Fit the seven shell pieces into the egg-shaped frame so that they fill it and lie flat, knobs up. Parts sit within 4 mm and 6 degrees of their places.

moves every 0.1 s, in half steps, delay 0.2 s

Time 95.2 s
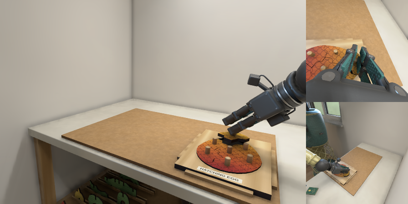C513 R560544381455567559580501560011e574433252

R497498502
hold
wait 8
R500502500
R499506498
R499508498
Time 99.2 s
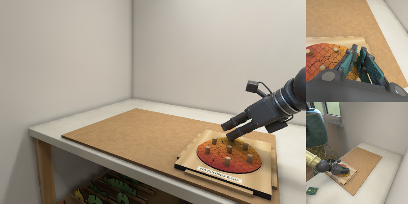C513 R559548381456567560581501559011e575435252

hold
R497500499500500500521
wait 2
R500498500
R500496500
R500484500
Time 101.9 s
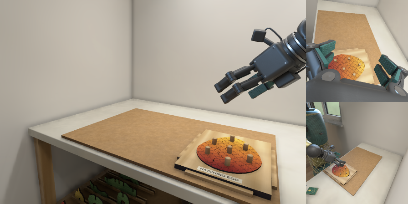C513 R553519371456567560581501559112e566413237

hold
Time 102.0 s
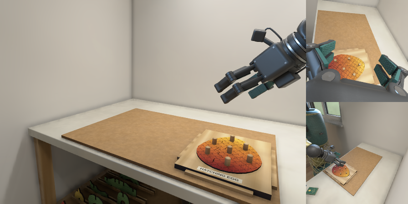C513 R553519371456567560581501559112e566413237

done
